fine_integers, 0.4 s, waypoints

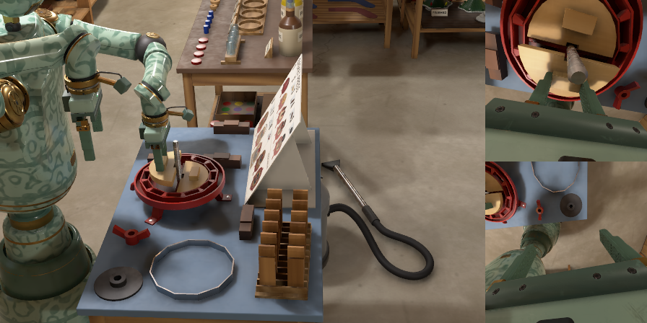R 303 -367 1182, 0 0 -100, 0 -100 0, 110. L 399 -48 921, 1 0 -100, -12 -99 0, 46. Base. Camera 602 -1648 1915, 1 85 -53, 100 -4 -4
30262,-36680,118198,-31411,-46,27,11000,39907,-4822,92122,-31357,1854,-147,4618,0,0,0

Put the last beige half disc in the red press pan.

30261,-36661,118205,-31412,-46,26,11000,39826,-4613,90467,-31333,1988,-6,3593,4,-4,1
